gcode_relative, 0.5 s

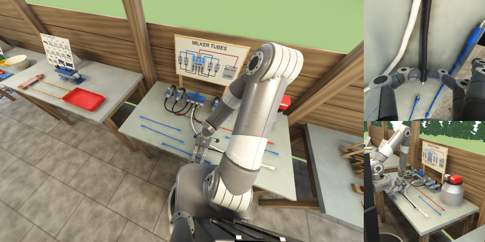R 355 46 12, -6 12 -99, -98 17 8, 10, tips 0 -20 156, 30 115 165, 0 14 159, -30 113 167. Base. Head 2 56. Camera 12 159 862, 56 2 -83, 3 -100 0

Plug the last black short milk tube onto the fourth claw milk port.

G91 G1 X0.3 Y-0.1 Z28.6 A0.0 B0.0 C0.0 S0.0
M100 (thumb) 0.0 1.2 -0.1
M100 (index) 0.0 -12.5 7.8
M100 (middle) 0.0 -2.2 -1.0
M100 (ring) 0.0 -2.6 1.7
